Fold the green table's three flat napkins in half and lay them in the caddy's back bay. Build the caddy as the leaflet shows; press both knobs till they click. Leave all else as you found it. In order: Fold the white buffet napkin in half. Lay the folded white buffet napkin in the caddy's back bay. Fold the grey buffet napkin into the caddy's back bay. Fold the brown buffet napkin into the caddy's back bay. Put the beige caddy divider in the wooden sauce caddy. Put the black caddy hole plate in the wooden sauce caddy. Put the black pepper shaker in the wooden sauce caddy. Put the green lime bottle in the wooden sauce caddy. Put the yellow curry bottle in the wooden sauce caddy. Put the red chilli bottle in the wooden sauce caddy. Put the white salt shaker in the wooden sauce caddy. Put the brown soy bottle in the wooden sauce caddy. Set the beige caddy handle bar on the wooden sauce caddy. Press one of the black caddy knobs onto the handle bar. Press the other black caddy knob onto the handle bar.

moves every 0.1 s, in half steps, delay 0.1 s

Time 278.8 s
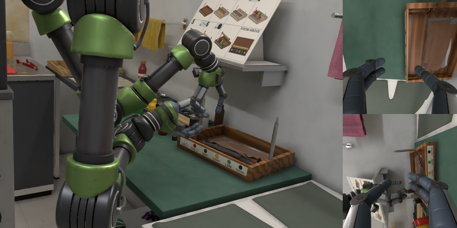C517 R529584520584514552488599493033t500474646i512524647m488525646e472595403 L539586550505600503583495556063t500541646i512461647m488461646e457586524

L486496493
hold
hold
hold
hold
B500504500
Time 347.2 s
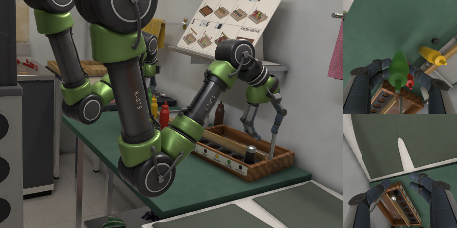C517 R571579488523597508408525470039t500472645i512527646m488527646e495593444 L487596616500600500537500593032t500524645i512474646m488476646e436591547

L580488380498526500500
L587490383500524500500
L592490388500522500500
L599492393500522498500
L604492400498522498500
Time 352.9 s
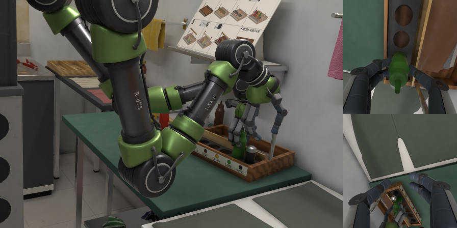C517 R571579487523597508408525470039t500472645i512527646m488527646e495593444 L570609547498600500574501567032t500524645i512474646m488476646e475576528

L498500500t500498500i500502500m500501500
Lt500501500i500499500m500499500
Lt500502500i500498500m500497500
Lt500503500i500496500m500496500
Lt500506500i500495500m500494500
Lt500507500i500494500m500494500
Li500497500
hold
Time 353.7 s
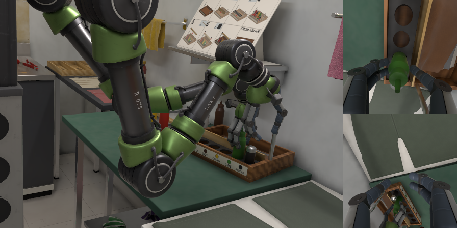C517 R571579487523597508408524470039t500472645i512527646m488527646e495593444 L570609548498600500574502567045t500531645i512469646m488470646e475576528

hold
Lt500501500
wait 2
L488482511t500502500i500498500m500498500
L476464521
L451448540500498500500m500498500
L427440555500496500500
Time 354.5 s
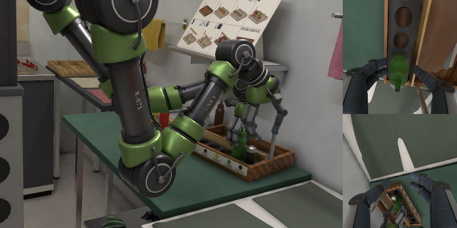C517 R571579487523597508408524470039t500472645i512527646m488527646e495593444 L569608549498600500574501567052t500535645i512466646m488466646e474576528

L405442566500494500500
L391448569500492500500
L386460574500490500500
L385466580500488500500
L388472583500486500500
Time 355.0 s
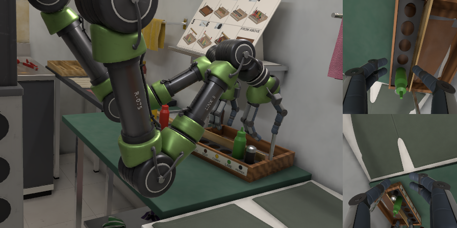C517 R571579487523597508408524470039t500472645i512527646m488527646e495593444 L553597560499600500572501570053t500535645i512466646m488466646e466582533

L391476587500486502500
L394480590500486502500
L394482592500486502500
L397484598500484500500
L402488601500482500500
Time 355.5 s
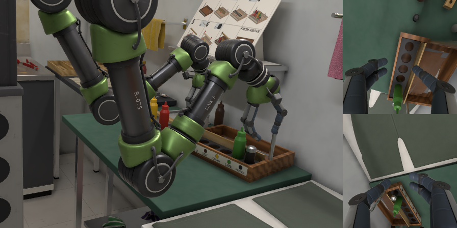C517 R571579488523597508408524470039t500472645i512527646m488527646e495593444 L533593577499600500565501576053t500535645i512466646m488466646e456587538

L409490606500480500500
L416496611500480502500
L421496616502478500500
L426498619502476500500
L430498622502474500500
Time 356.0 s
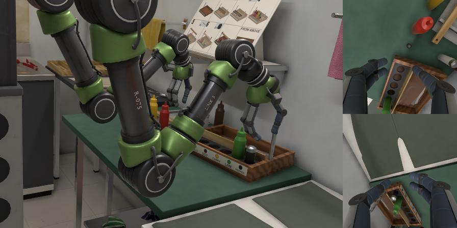C517 R571579488523597508408525470039t500472645i512527646m488527646e495593444 L516591598500600499555501583053t500535645i512466646m488466646e449588545

L433500623502474500500
L433500623502474500500
L433502623502478500500
L434510621500480500500
L436520619502484500500
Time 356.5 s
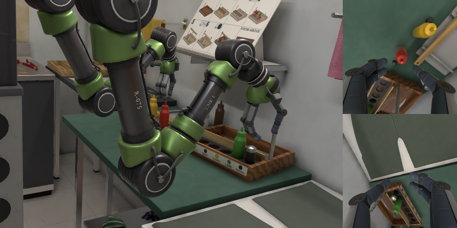C517 R571579488523597508408525470039t500472645i512527646m488527646e495593444 L503592622500600499540501592053t500535645i512466646m488466646e447585555

L441546605502488500500
L448568588502492500500
L463586558
L476592533
L488580513
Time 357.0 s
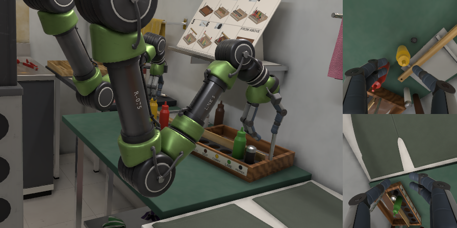C517 R570579488523597508408525470039t500472645i512527646m488527646e495593444 L492601642500600499533501594053t500536645i512466646m488466646e443584562

L496560503
L498536498
hold
hold
hold
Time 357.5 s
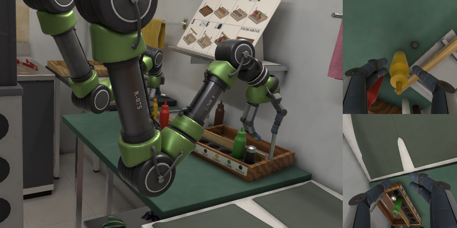C517 R571579488523597508408525470039t500472645i512527646m488527646e495593444 L491612644500600499533500594053t500536645i512466646m488466646e440586560

hold
L500498498
hold
hold
L501498496
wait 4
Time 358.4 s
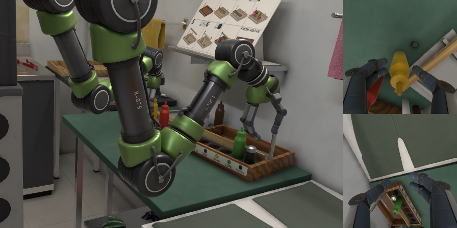C517 R571579488523597508408525470039t500472645i512527646m488527646e495593444 L491613644500600500533500594053t500536645i512466646m488466646e440586559

L502498498t500498500i500502500m500501500
Lt500494500i500504500m500504500
L504498499t500493500i500507500m500507500
Lt500489500i500512500m500512500
Lt500489500i500512500m500512500
Lt500498500i500501500m500501500
Lt500494498i500504499m500503499
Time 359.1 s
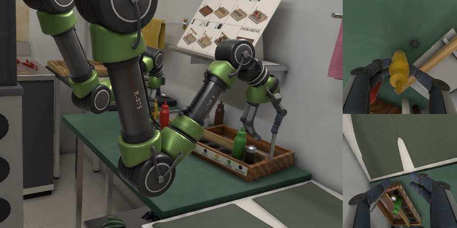C517 R571579488523597508408525470039t500472645i512527646m488527646e495593444 L492613644500600500533500594034t500526645i512475647m488475647e441586559

Lt500489496i500508497m500506497
Lt500488496i500510497m500508497
Lt500488497i500511497m500510498
Lt500488497
Lm500509498
Li500511497
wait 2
L493480487
L486464472
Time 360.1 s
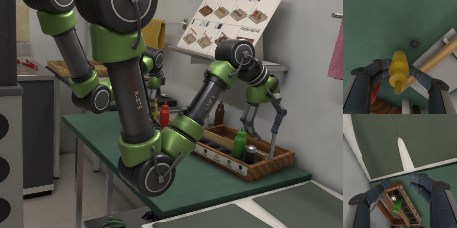C517 R571579488523597508408525470039t500472645i512527646m488527646e495593444 L492613644500600500533500594032t500524645i512475646m488476646e441586559

L477450443
L469444414500502500500
L468448390
L476452378500506500500
L500460376498508500500
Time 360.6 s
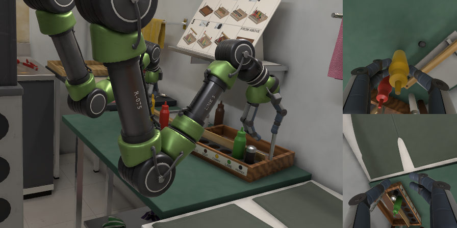C517 R570579488523597508408525470039t500472645i512527646m488527646e495593444 L488605633501600500533500594032t500524645i512475646m488476646e438589554

L527462378498512500500
L550466380498516500500
L562468382498520500500
L566474383498522500500
L569476384498524500500
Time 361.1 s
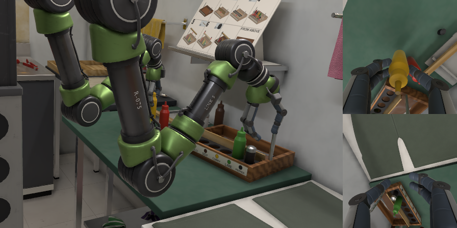C517 R571579488523597508408525470039t500472645i512527646m488527646e495593444 L492598611501600500541500591032t500524645i512475646m488476646e436592543

L573480388500524500500
L580484390500524500500
L588486399500524500500
L598488407498522500500
L606490418498522500500
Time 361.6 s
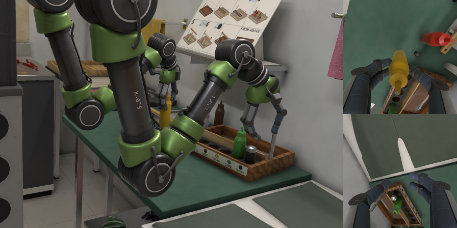C517 R571579488523597508408525470039t500472645i512527646m488527646e495593444 L507595589500600500554500584032t500524645i512475646m488476646e440592538

L611492423498520498500
L614494428500520498500
L615494430500520498500
L617496430500520498500
L617498434500520498500
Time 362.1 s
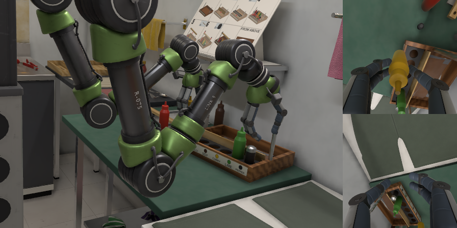C517 R571579488523597508408525470039t500472645i512527646m488527646e495593444 L526594576500600500564500576032t500524645i512475646m488476646e452589536

L620500437500518498500
L617502442500514498500
L608510448
L591518455
L569522468500502498500
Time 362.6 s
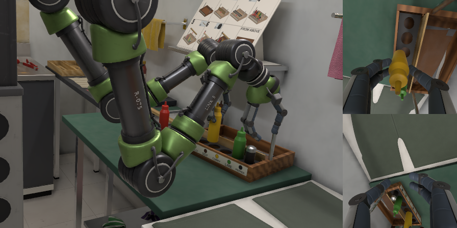C517 R571579488523597508408525470039t500472645i512527646m488527646e495593444 L551594563500600500573500568032t500524645i512475646m488476646e465582534

L549522478
L526516489
hold
hold
hold
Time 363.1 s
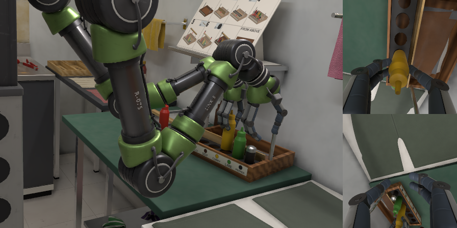C517 R571579487523597508408525470039t500472645i512527646m488527646e495593444 L561598558500600500574500567032t500524645i512475646m488476646e471579532

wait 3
L496498501
hold
hold
L496500501
L494502501498502500500
L494506501
L494508499
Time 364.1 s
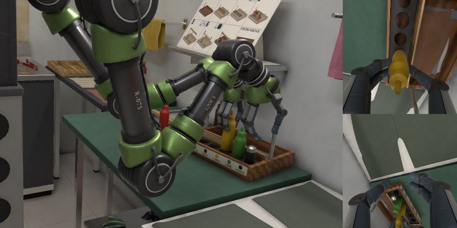C517 R571579487523597508408525470039t500472645i512527646m488527646e495593444 L561599558500600499574500567032t500524645i512475646m488476646e470579532

L496512499
L496514499
L498514498
L498514500
L498514500
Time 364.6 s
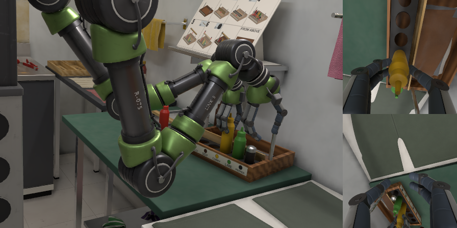C517 R571579488523597508408525470039t500472645i512527646m488527646e495593444 L560601558500600499575501567032t500524645i512475646m488476646e469580532

L498514500
L496514501
L496514499
L496514499
L498514498
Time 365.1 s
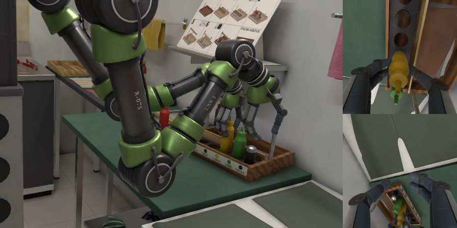C517 R571579488523597508408525470039t500472645i512527646m488527646e495593444 L560604558500600499575501567032t500524645i512475646m488476646e468580532

L498514500
L498514500
L498512500
L498510500
L498508500
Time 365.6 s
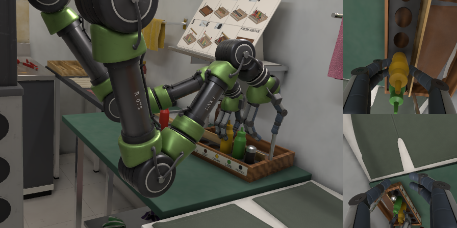C517 R571579487523597508408525470039t500472645i512527646m488527646e495593444 L560607558500600499575501567032t500524645i512475646m488476646e467581532

L498508498
L498506498
hold
hold
hold
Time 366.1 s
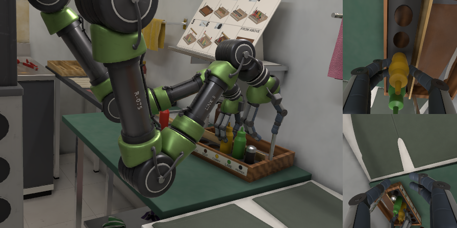C517 R571579487523597508408525470039t500472645i512527646m488527646e495593444 L560609558500600499575501567032t500524645i512475646m488476646e467581532

hold
L498502500t500493498i500507498m500506498
Lt500498500i500502500m500501500
Lt500501500i500499500m500499500
Lt500502500i500498500m500498500
Lt500503500i500496500m500497500
Lt500506500i500495500m500495500
Lt500507500i500495500m500494500
hold
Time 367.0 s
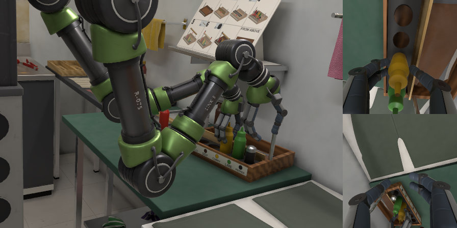C517 R571579488523597508408524470039t500472645i512527646m488527646e495593444 L560610558500600499575501567042t500530645i512470647m488471646e467581532

hold
hold
Li500499500
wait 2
L487480509t500503500i500498500m500498500
L476462521
L451444540500498498500m500498500
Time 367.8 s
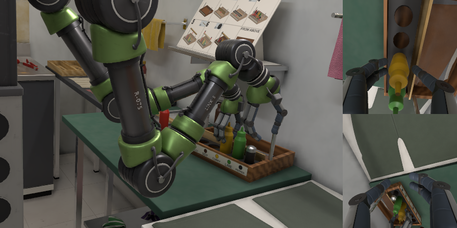C517 R571579487523597508408524470039t500472645i512527646m488527646e495593444 L560609559500600499575501567051t500535645i512466646m488467646e467581532

L427438555500496500500
L405442566500492500500
L394450570500490500500
L389460577500488500500
L390466583500484502500
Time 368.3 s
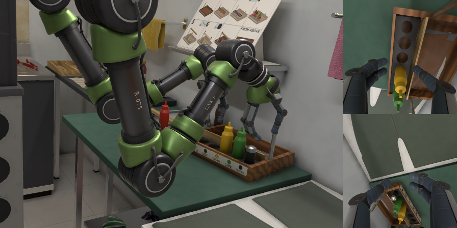C517 R571579488523597508408524470039t500472645i512527646m488527646e495593444 L545598570501600499572500570054t500536645i512466646m488466646e461584536

L394472590500482502500
L399476596500478502500
L401482599500478502500
L404484603500476502500
L409490608500478502500
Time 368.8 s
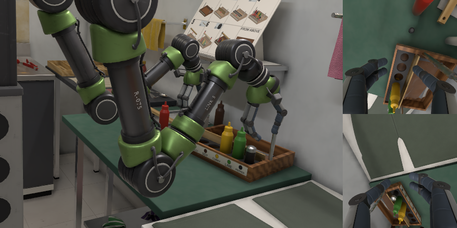C517 R571579488523597508408525470039t500472645i512527646m488527646e495593444 L526593588501600499563501578054t500536645i512466646m488466646e453587541

L416496612502478502500
L423506615502480502500
L429518616502482502500
L436540609502486500500
L444562597502490500500
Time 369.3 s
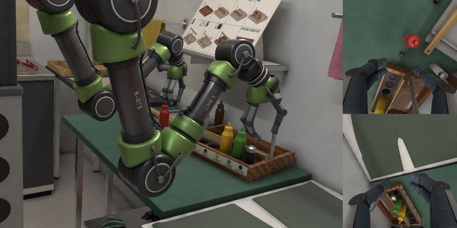C517 R571579488523597508408525470039t500472645i512527646m488527646e495593444 L511594610500600499551501586054t500536645i512466646m488466646e448587548

L458580567
L473588540
L485578517
L493560505
L496536501
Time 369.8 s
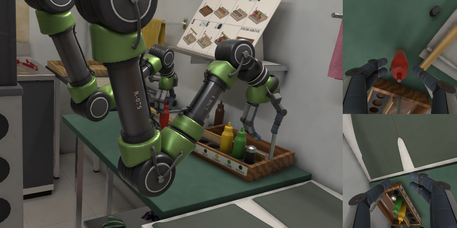C517 R570579488523597508408525470039t500472645i512527646m488527646e495593444 L504609621500600499548501588054t500536645i512466646m488466646e442589550

hold
hold
hold
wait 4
L501498496
hold
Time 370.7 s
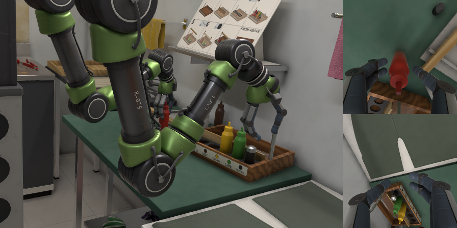C517 R571579488523597508408525470039t500472645i512527646m488527646e495593444 L504612621500600500548500588054t500536645i512466646m488466646e440590548

hold
hold
hold
Lt500496500i500504500m500504500
Lt500488500i500512500m500512500
Li500512500
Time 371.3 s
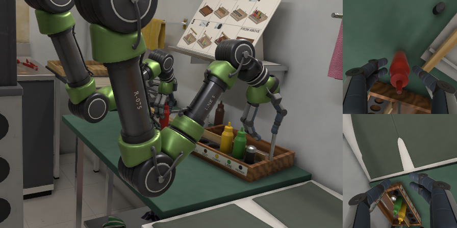C517 R571579488523597508408525470039t500472645i512527646m488527646e495593444 L505612621500600500548500588050t500534645i512467647m488467646e441590548

Lt500489500i500512500m500512500
Lt500498500i500502500m500501500
Lt500494498i500504498m500504498
Lt500489496i500507497m500507497
Lt500488496i500509497m500509497
Lt500488496i500510497m500510497
L498498498m500510498
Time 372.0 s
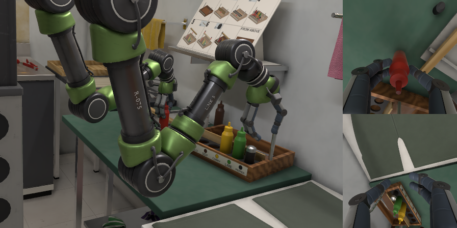C517 R571579488523597508408525470039t500472645i512527646m488527646e495593444 L505612621500600500548500588032t500525645i512476646m488476646e441590548

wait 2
L499482496
L502462489
L513438473500504500500
L523424453500506500500
L536424434500512500500
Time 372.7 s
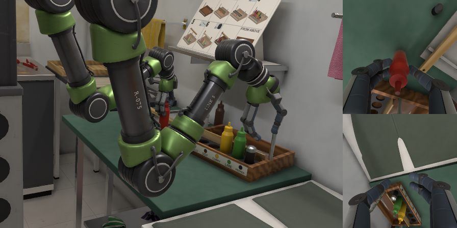C517 R571579488523597508408525470039t500472645i512527646m488527646e495593444 L505609620500600500549500587032t500525645i512476646m488476646e441589549

L543432420500514500500
L552446412500518500500
L559456407500518500500
L565466406500520500500
L567474407498520500500
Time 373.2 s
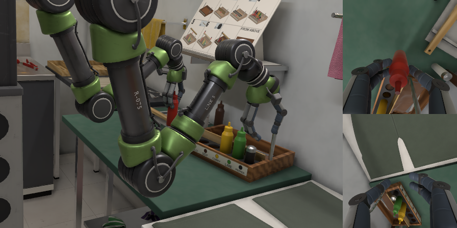C517 R571579488523597508408525470039t500472645i512527646m488527646e495593444 L513597606500600500556500583032t500525645i512476646m488476646e446588546

L572482410498522500500
L577490413498522500500
L583498416500524500500
L587502424500522500500
L581510435500518498500
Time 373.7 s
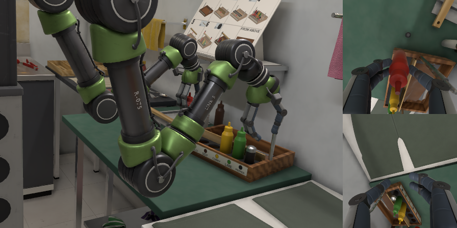C517 R571579488523597508408525470039t500472645i512527646m488527646e495593444 L527594589500600500568500574032t500525645i512476646m488476646e453587542

L571518447500514498500
L553522461
L538522474500506498500
L520516486
hold
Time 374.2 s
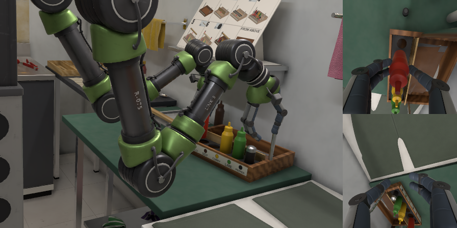C517 R571579488523597508408525470039t500472645i512527646m488527646e495593444 L541597579500600500574500567032t500525645i512476646m488476646e459585539

hold
hold
hold
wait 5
L498498500498500502500
L500500500
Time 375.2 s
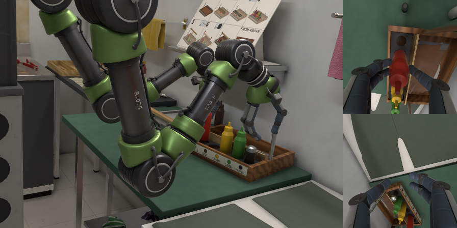C517 R571579488523597508408525470039t500472645i512527646m488527646e495593444 L542598578500600500575500567032t500525645i512476646m488476646e458585539

L502504502496498503500
L502510500
L500512500
L498512498
L498514498
